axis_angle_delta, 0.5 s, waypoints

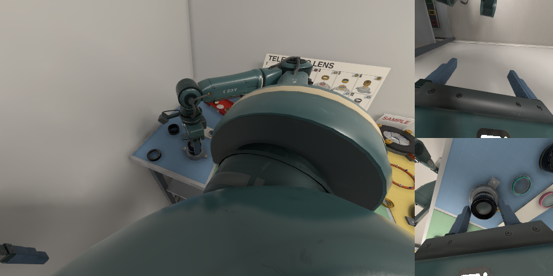R 294 -328 906, -1 0 -100, 80 -60 0, 59. L 347 152 958, 1 1 -100, 0 100 1, 110. Base. Head -58 47. Camera 72 -67 1304, 36 -58 -73, -85 -53 0

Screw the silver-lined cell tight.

right position: 0.0 0.0 0.0; rotation: 0.01 0.00 1.00 59.9; gripper: 1.9
